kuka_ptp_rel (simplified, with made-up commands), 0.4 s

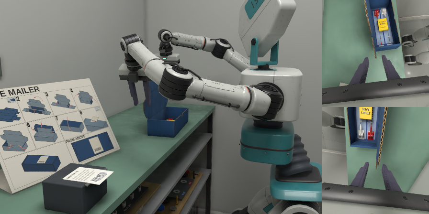R joints 125 21 -111 60 -69 106 -58, 548 -230 1041, 2 -21 -98, 100 2 1, 44. L joints 107 39 -81 77 -64 93 -42, 525 145 1021, 4 -42 -91, -100 -7 -1, 44. Torso joints 241. Base. Camera 20 1237 1249, 35 -91 -20, -93 -36 -1

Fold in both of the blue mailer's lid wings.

R: PTP_REL {A1 -1.02, A2 1.33, A3 -0.29, A4 2.52, A5 -0.49, A6 -1.55, A7 1.81}
R: GRIP(3.7)
L: PTP_REL {A1 -1.64, A2 -0.19, A3 -0.46, A4 1.46, A5 -0.77, A6 -1.99, A7 0.75}
L: GRIP(3.6)
